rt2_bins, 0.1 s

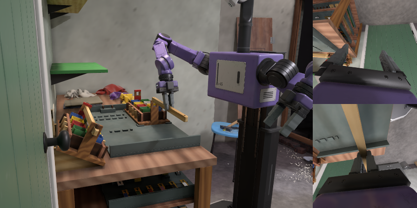R 440 -52 173, 5 34 -94, -99 15 0, 15. L 339 446 210, 52 -24 -82, 42 91 0, 94. Base. Camera 1070 982 470, -46 -86 -23, -88 48 1

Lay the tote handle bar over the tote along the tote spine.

0 127 129 124 128 128 128 234 128 128 128 128 128 128 0 128 128 128
